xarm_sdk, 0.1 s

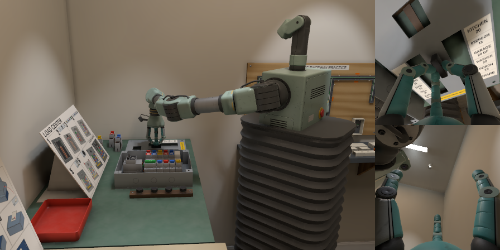R 206 -204 345, -1 15 99, 90 -43 7, 142, tips 0 -82 147, 71 41 147, -71 41 147. L 641 190 47, 0 0 -100, 71 -70 0, 9, tips 0 18 146, 6 -8 142, -5 -8 142. Base. Camera -494 1253 604, 63 -72 -29, -75 -66 1
right.set_servo_cartesian([205.6, -203.5, 344.7, 4.3, -7.7, -116.2])
right.set_gripper_position(850)
right.move_thumb(0.0, -81.9, 146.6)
right.move_index(70.8, 40.9, 146.7)
right.move_middle(-70.8, 40.9, 146.7)
left.set_servo_cartesian([641.1, 190.2, 46.8, 179.9, -0.1, 45.3])
left.set_gripper_position(55)
left.move_thumb(0.0, 17.6, 146.2)
left.move_index(6.1, -8.3, 141.9)
left.move_middle(-5.3, -8.3, 142.1)
base.move(0.0, 0.0, 0.0)

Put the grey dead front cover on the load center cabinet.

right.set_servo_cartesian([205.3, -203.3, 344.9, 4.3, -7.7, -116.2])
right.move_thumb(0.0, -81.8, 146.7)
right.move_index(70.7, 40.8, 146.8)
right.move_middle(-70.7, 40.8, 146.8)
left.set_servo_cartesian([640.8, 190.8, 88.1, 179.8, -0.2, 45.3])
left.set_gripper_position(0)
left.move_thumb(0.0, -6.3, 133.2)
left.move_index(-4.9, 7.7, 131.9)
left.move_middle(5.7, 7.7, 132.1)
base.move(-0.1, 0.0, 0.0)
